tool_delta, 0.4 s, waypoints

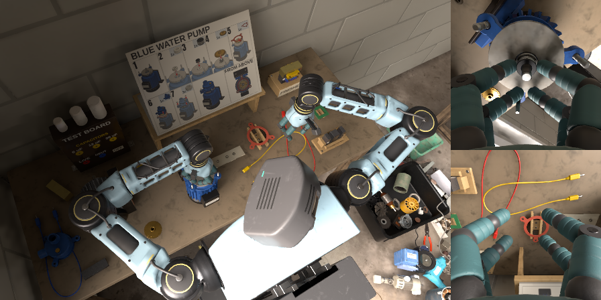R 266 987 576, 0 100 0, -87 0 -49, 35, tips 19 -25 131, 19 26 131, -19 25 131, -19 -25 131. L -44 1036 424, 0 100 1, 96 0 -27, 20, tips 18 19 128, 19 -17 128, -19 -10 126, -19 10 126. Base. Camera 2009, 3 89 45, 100 -4 0

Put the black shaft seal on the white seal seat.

R499500500500500500499t500499500i500500500m500500500r500500500 L500500487500499500516t500505502i500489504m500500500r500500500
